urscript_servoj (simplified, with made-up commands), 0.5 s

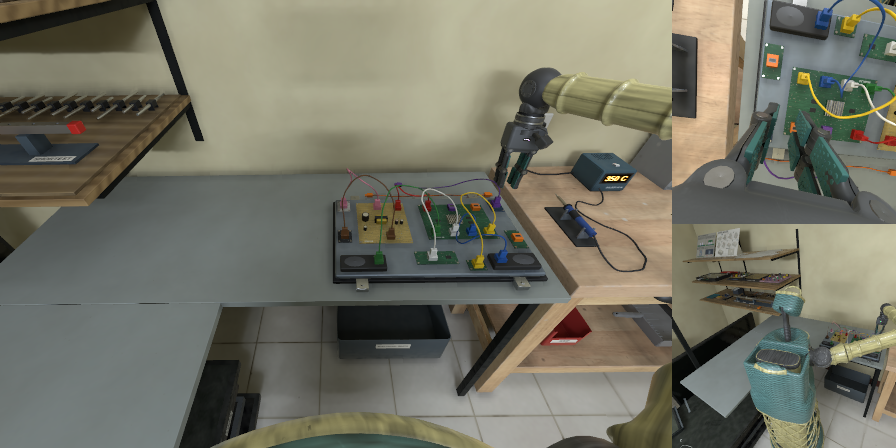R joints 131 67 42 84 -69 -91 30, 701 -643 1022, -15 7 -99, 35 94 2, 24. Torso joints 632. Base. Head -12 42. Camera 131 -38 1488, 72 -15 -68, -22 -98 -1
servoj([2.2844, 1.1624, 0.7346, 1.4649, -1.2027, -1.5842, 0.5262])
rq_move(200)
set_torso([0.632])
set_base([0.000, 0.000, 0.0000])
set_head([-0.2168, 0.7393])

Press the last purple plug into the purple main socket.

servoj([2.0112, 0.9238, 0.7983, 1.0589, -0.7804, -1.6747, 0.8199])
rq_move(164)
set_base([0.000, 0.000, 0.0001])
